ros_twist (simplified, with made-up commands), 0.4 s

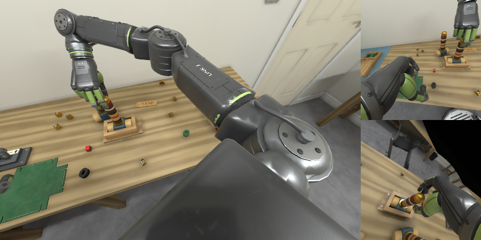R 515 -71 204, -1 1 -100, -87 50 1, 42, tips 15 18 124, 24 76 126, 6 75 125, -10 40 66, -21 39 59. L 402 175 236, 0 -39 -92, -100 1 -1, 29, tips 16 -16 107, 16 -77 108, 6 -44 74, -10 -40 66, -21 -39 59. Base. Head -41 53. Camera 78 -46 548, 45 -40 -80, -66 -75 0

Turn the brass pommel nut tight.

right_twist: {linear: {x: 0.000, y: 0.000, z: -0.001}, angular: {x: -0.01, y: -0.01, z: 0.00}}
right_gripper: {position: 0.035}
right_thumb: {thumb_x: 0.000, thumb_y: 0.012, thumb_z: 0.000}
right_index: {index_x: 0.000, index_y: -0.015, index_z: 0.000}
right_middle: {middle_x: 0.000, middle_y: -0.014, middle_z: 0.000}
right_ring: {ring_x: 0.000, ring_y: 0.000, ring_z: 0.000}
right_little: {little_x: 0.000, little_y: 0.000, little_z: 0.000}
left_twist: {linear: {x: 0.001, y: 0.000, z: 0.000}, angular: {x: 0.00, y: 0.00, z: 0.00}}
left_gripper: {position: 0.030}
left_thumb: {thumb_x: 0.000, thumb_y: 0.000, thumb_z: 0.000}
left_index: {index_x: 0.000, index_y: 0.000, index_z: 0.000}
left_middle: {middle_x: 0.000, middle_y: 0.000, middle_z: 0.000}
left_ring: {ring_x: 0.000, ring_y: 0.000, ring_z: 0.000}
left_little: {little_x: 0.000, little_y: 0.000, little_z: 0.000}
cmd_vel: {linear: {x: 0.000, y: 0.000}, angular: {z: 0.000}}
head: {pan: 0.00, tilt: 0.00}
